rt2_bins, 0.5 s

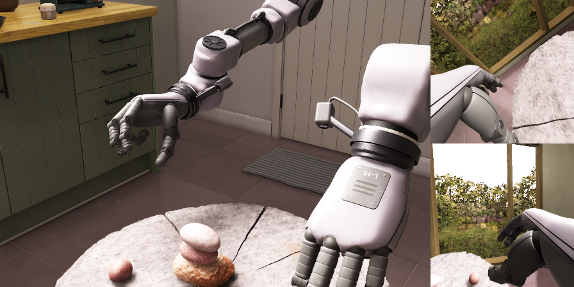R 515 -340 934, 70 42 -58, 71 -47 52, 46, tips 15 16 124, 23 77 125, 5 78 125, -11 40 66, -27 38 60. L 623 29 917, 0 0 -100, -100 0 0, 96, tips 15 12 123, 26 -105 124, 5 -106 125, -16 -106 122, -40 -102 103. Camera 1024 187 1253, -73 -56 -39, -60 80 0

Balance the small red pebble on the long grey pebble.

0 154 148 106 158 146 66 132 128 128 128 128 128 128 128 128 128 128 128 128 128 128 128 128 128 128 128 128 128 0 128 128 128 128 128 128 128 128 128 128 128 128 128 128 128
